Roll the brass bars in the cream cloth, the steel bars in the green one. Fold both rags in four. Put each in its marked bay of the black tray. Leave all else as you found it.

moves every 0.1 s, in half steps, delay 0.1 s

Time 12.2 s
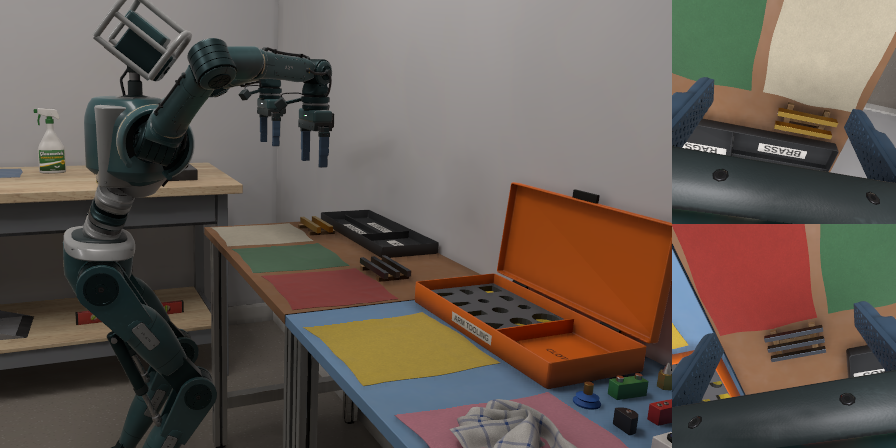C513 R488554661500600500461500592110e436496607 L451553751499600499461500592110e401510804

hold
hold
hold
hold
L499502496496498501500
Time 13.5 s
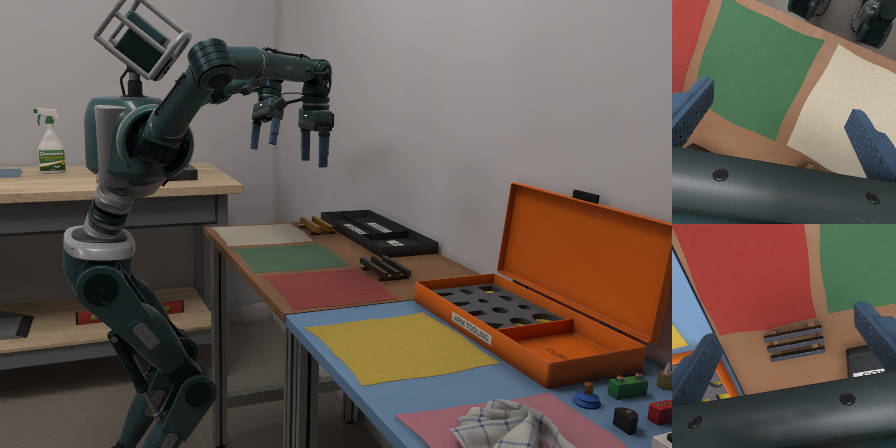C513 R488554661500600500461500592110e436496607 L447552732488590458441528576110e403518807

L486460427446468536500
L490444427442466543500
L498430437439464551500
L506416448436462558500
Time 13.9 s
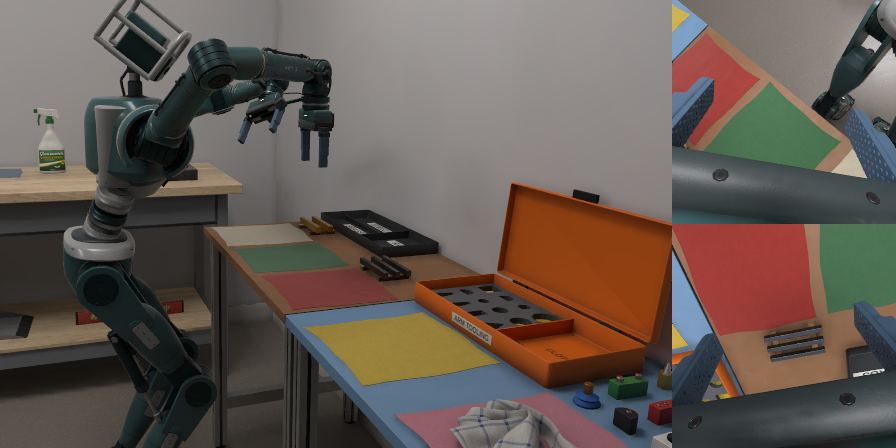C513 R488554661500600500461500592110e436496607 L445540716480557420415530543110e404528810

L520404465434460568500e495550517
L535396485433462578500
L551394510431466586500
L569400536430470594500
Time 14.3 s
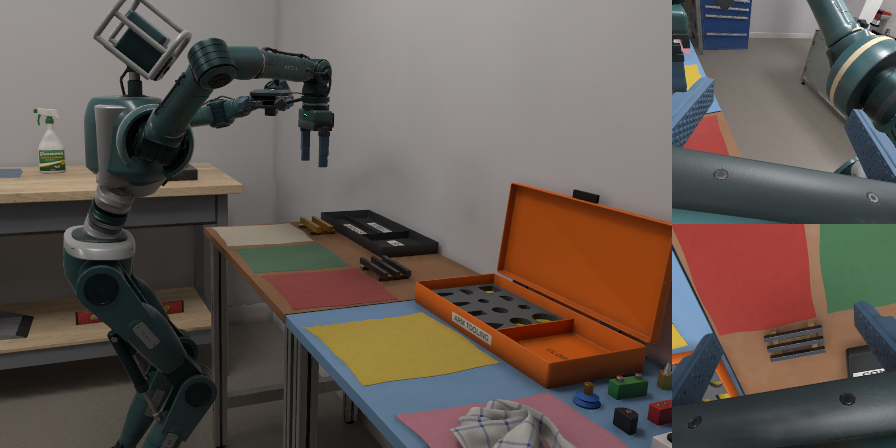C513 R488554661500600500461500592110e436496607 L453518713490500400401486509110e404539813

L585412561426474603500
L600434585425480609500
L612462607423486613500
L620496623419492614500
